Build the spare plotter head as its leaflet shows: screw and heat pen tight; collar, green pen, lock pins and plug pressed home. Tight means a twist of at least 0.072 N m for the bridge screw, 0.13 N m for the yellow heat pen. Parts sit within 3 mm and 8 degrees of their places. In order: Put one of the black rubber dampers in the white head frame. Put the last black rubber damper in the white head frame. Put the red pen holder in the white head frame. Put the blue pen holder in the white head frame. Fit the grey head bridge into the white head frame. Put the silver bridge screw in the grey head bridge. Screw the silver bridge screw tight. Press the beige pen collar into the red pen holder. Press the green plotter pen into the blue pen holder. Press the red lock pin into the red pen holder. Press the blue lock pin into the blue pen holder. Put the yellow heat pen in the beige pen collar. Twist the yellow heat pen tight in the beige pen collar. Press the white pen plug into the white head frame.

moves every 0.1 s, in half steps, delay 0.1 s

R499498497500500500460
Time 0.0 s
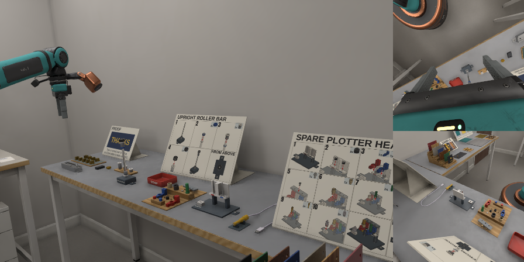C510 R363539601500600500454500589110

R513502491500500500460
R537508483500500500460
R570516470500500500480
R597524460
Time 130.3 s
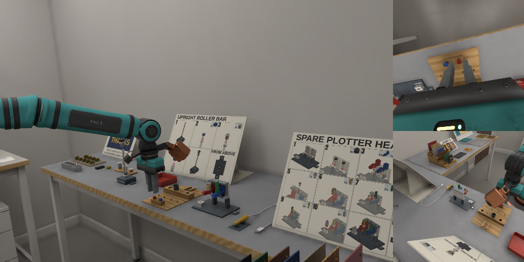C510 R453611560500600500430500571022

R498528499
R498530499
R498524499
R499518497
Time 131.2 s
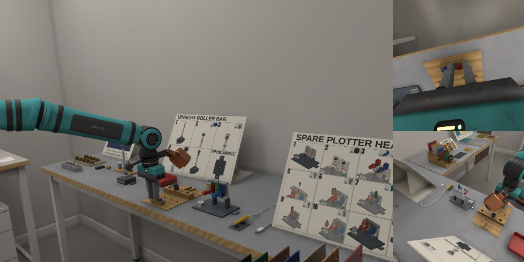C510 R453617560500600500430500571022

hold
hold
hold
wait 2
R500476500
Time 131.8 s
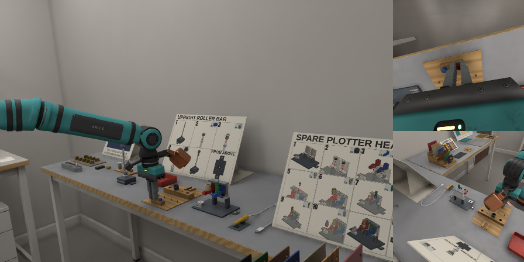C510 R453618560500600500431500572011

R500452500
R502416496
R511396492
R536400475
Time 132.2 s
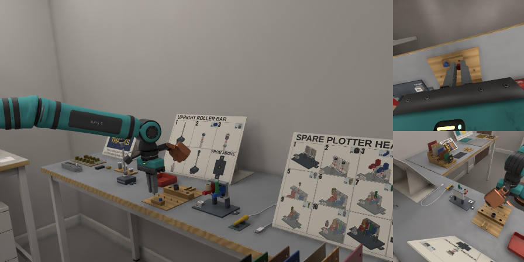C510 R453609560500600500431500572011

R567422459
R594456443500500500500
R609480435
R613492432501498498500
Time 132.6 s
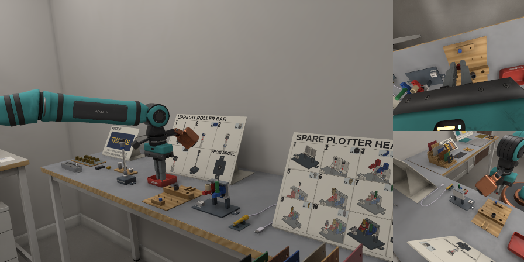C510 R467596551500600500431500572011

R613498432
R604498437
R595498442501500498500
R584498450
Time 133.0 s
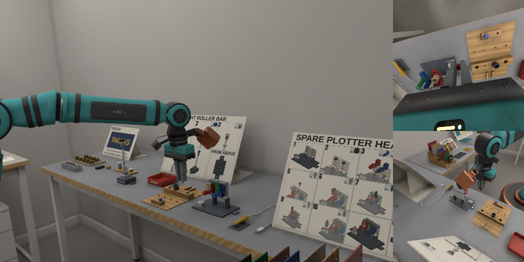C510 R484596542500600501430500571011

R573498455
R562502463499500497500
R549506468
R535510479
